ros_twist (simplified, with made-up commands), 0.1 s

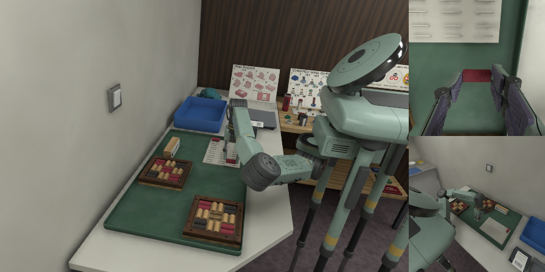R 545 -66 96, 0 -1 -100, -100 0 0, 43. Base. Camera 515 989 741, 13 -88 -46, -98 -18 6

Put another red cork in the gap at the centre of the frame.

twist: {linear: {x: 0.014, y: 0.273, z: -0.001}, angular: {x: 0.00, y: 0.00, z: 0.00}}
gripper: {position: 0.039}
cmd_vel: {linear: {x: 0.000, y: 0.000}, angular: {z: 0.00}}
